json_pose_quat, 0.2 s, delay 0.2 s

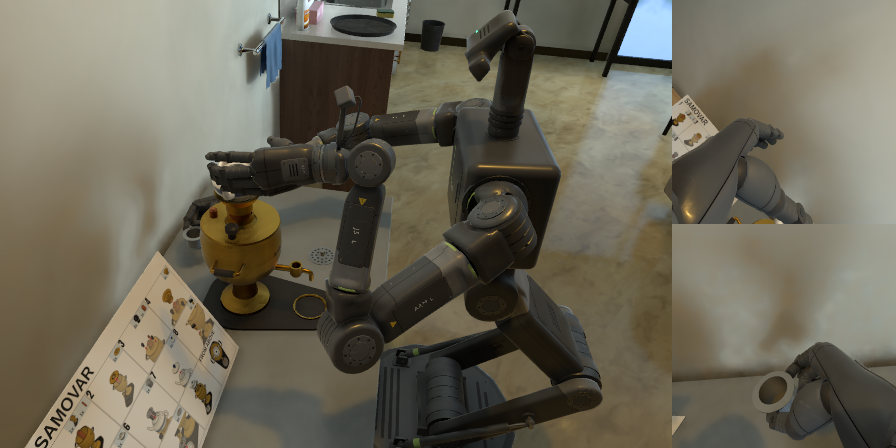R 719 -33 91, 14 80 -58, 99 -17 0, 24, tips 15 19 124, 14 71 125, 7 45 63, -10 42 56, -22 41 51. L 492 243 515, 73 -64 -24, -66 -75 -1, 96, tips 15 12 123, 21 -106 124, 4 -106 125, -13 -107 122, -28 -104 102. Base. Camera 274 960 921, 6 -80 -60, -99 -12 6
{"right": {"position": [0.719, -0.033, 0.091], "rotation": [0.294, -0.679, -0.572, -0.353], "gripper": 0.024, "thumb": [0.015, 0.019, 0.124], "index": [0.014, 0.071, 0.125], "middle": [0.007, 0.045, 0.063], "ring": [-0.010, 0.042, 0.056], "little": [-0.022, 0.041, 0.051]}, "left": {"position": [0.492, 0.243, 0.515], "rotation": [0.215, 0.736, -0.278, 0.579], "gripper": 0.096, "thumb": [0.015, 0.012, 0.123], "index": [0.021, -0.106, 0.124], "middle": [0.004, -0.106, 0.125], "ring": [-0.013, -0.107, 0.122], "little": [-0.028, -0.104, 0.102]}, "base": [0.000, 0.000, 0.000]}

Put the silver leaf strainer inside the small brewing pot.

{"right": {"position": [0.707, -0.024, 0.155], "rotation": [0.304, -0.665, -0.589, -0.344], "gripper": 0.008, "thumb": [0.015, 0.028, 0.123], "index": [0.016, 0.062, 0.124], "little": [-0.021, 0.041, 0.051]}, "left": {"position": [0.491, 0.243, 0.515]}}
